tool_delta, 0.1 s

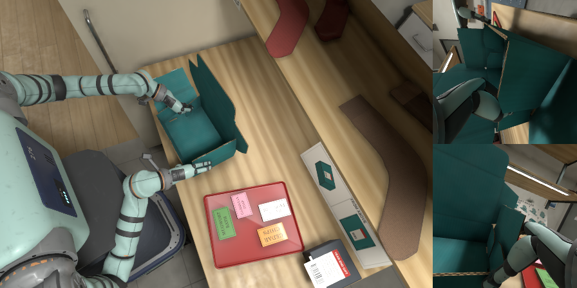R -54 818 277, 34 80 50, 93 -37 -4, 81, tips 11 -11 103, 16 90 104, 4 90 106. L -91 853 521, 56 73 38, -63 8 77, 0, tips 11 -34 104, 18 -42 105, 3 -43 105. Base. Camera 912, 2 92 40, 100 -2 0

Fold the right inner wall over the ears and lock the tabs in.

R502501502500500499500t504503501i501500500m500500500 L506501505500502500500t509466479i497525485m501512493 B500500500
